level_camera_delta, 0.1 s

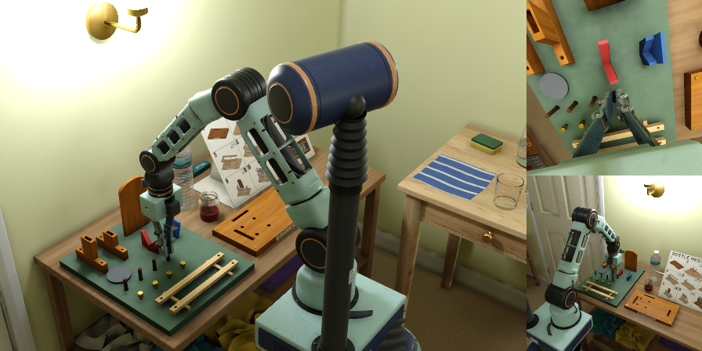R -259 1123 1421, 0 100 0, 62 0 78, 9. Base. Camera 1964, 0 53 85, 100 0 0

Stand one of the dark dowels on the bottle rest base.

R505477504500500500491 B500500500
